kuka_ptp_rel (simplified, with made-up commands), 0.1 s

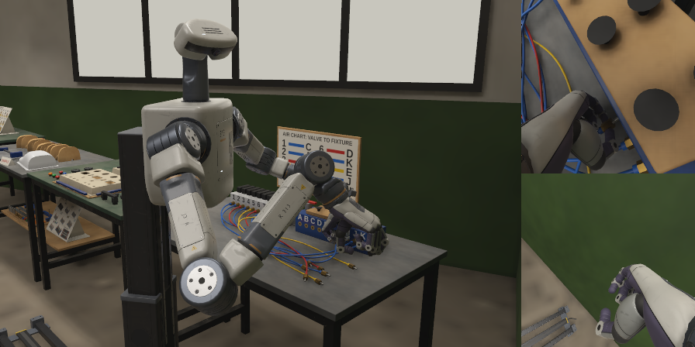R joints 27 38 -14 127 34 -103 32, 499 -256 317, 0 0 -100, 100 0 0, 16, tips 17 25 106, 17 69 108, 6 44 74, -10 41 66, -22 40 60. L joints 13 60 -28 74 58 -75 150, 445 557 29, 45 -22 -87, 73 -47 50, 1, tips 19 -35 106, 19 -58 107, 7 -45 63, -10 -43 56, -22 -42 51. Torso joints 885. Base. Camera 479 -1259 728, -19 96 -22, 98 20 0

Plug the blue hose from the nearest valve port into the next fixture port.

R: GRIP(16.1)
L: PTP_REL {A1 -0.04, A2 0.03, A3 0.02, A4 0.06, A5 0.01, A6 0.01, A7 0.03}
L: GRIP(0.0)
